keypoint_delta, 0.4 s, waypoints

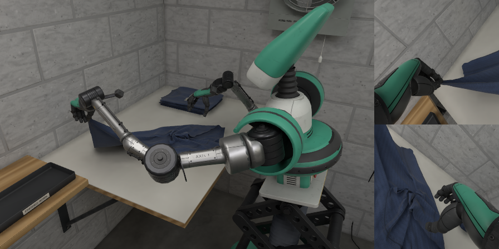R 56 603 1274, -15 99 6, -86 -16 48, 65, tips 15 7 125, 21 87 126, 4 87 126, -12 87 121, -28 89 109. L -374 520 1018, -17 95 26, 51 31 -80, 0, tips 13 -50 123, 23 -56 127, 3 -46 123, -13 -47 122, -28 -49 110. Base. Camera 1563, 1 47 88, 100 -1 0

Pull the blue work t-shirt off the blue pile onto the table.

R531533523529491469542517505t500500500r500500500l500500500 L441455468490498504488496502t507467478i496529486m502507496r500500500l500500500 B500500500
